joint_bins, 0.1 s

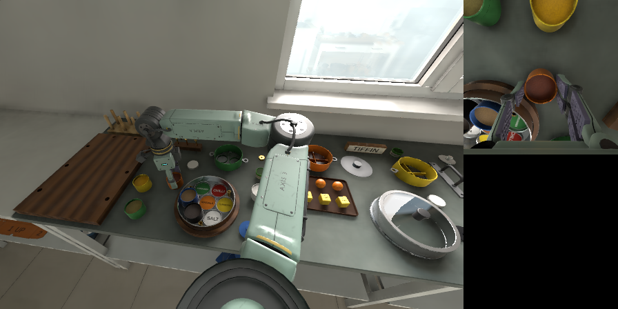R joints 18 98 -88 110 -82 89 -19, 598 283 38, 0 0 -100, 93 36 0, 54. Torso joints 619. Base. Camera 237 12 552, 70 10 -70, 14 -99 0

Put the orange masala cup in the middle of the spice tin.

129 130 131 129 131 130 128 95 128 128 128 128
